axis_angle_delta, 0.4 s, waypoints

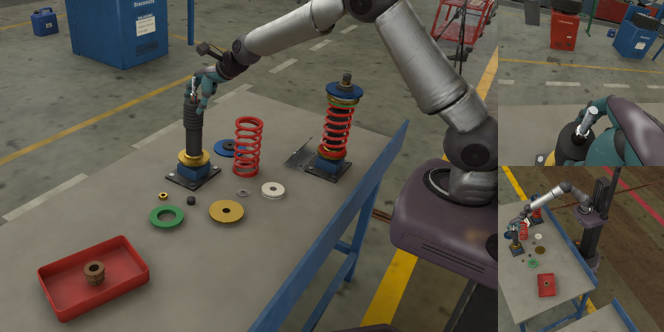R 754 7 976, 18 33 -93, 88 -47 0, 49, tips 15 14 124, 24 78 125, 7 78 125, -10 43 56, -22 42 51. Base. Camera 65 869 1502, 42 -72 -55, -84 -54 7

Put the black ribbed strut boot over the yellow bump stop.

position: -0.1 0.0 -3.2; rotation: -0.49 0.87 -0.03 0.1; gripper: 3.4; thumb: 0.1 1.5 -0.2; index: -0.2 -0.8 -0.1; middle: 0.0 -0.8 -0.2; ring: 0.0 -0.1 0.0; little: 0.0 0.0 0.0
base: 0.0 0.0 0.0
